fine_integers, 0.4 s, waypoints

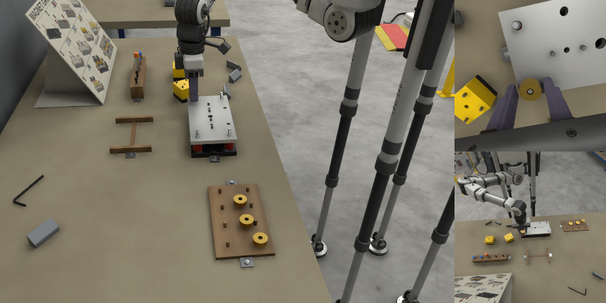R 655 37 69, 0 0 -100, -4 100 0, 35. Base. Camera 688 1062 608, -10 -81 -58, -99 11 2
65468,3676,6903,555,-31377,-38,3509,0,0,0

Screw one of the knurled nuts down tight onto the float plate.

65449,3661,6909,14045,-28145,-50,3509,-19,-20,-1
